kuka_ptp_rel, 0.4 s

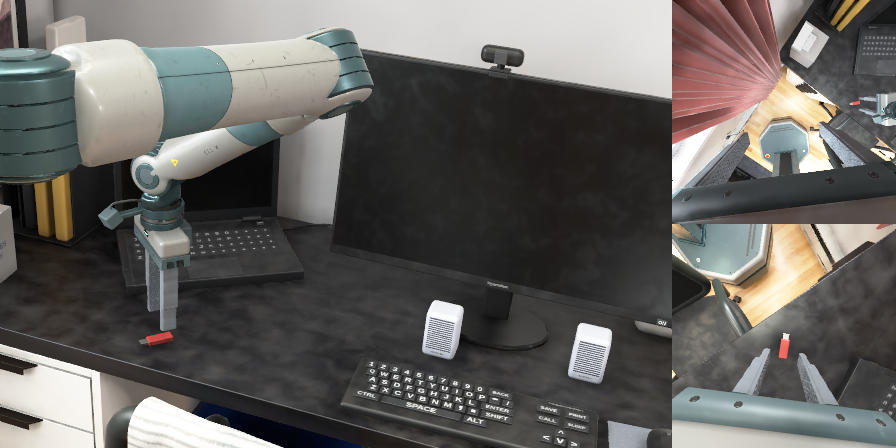R joints 84 71 -122 107 -106 54 -51, 462 -482 55, 1 1 -100, 100 5 1, 51. L joints 123 6 -105 96 -58 77 -99, 518 -73 460, 0 0 -100, 0 -100 0, 128. Torso joints 774. Camera -749 -136 851, 79 -43 -44, -44 -89 7

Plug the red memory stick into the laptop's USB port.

R: PTP_REL {A1 -0.96, A2 -0.64, A3 0.29, A4 -0.57, A5 -0.38, A6 -0.21, A7 0.58}
L: PTP_REL {A1 -0.16, A2 -0.02, A3 -0.13, A4 0.15, A5 -0.18, A6 -0.22, A7 0.11}
SET_torso({t1 2.5})
